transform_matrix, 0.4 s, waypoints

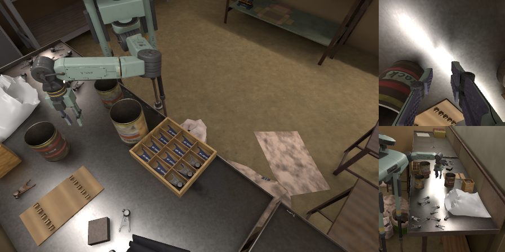R 607 -336 101, 13 -3 -99, 22 97 0, 33. Base. Camera 1289 -87 840, -53 20 -82, 37 93 -1
matrix: -0.966 0.223 0.128 0.607 0.221 0.975 -0.029 -0.336 -0.131 0.000 -0.991 0.101; gripper: 0.033
base: 0.000 0.000 0.000

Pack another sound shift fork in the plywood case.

matrix: -0.917 0.381 0.121 0.463 0.377 0.925 -0.052 -0.391 -0.132 -0.002 -0.991 0.102
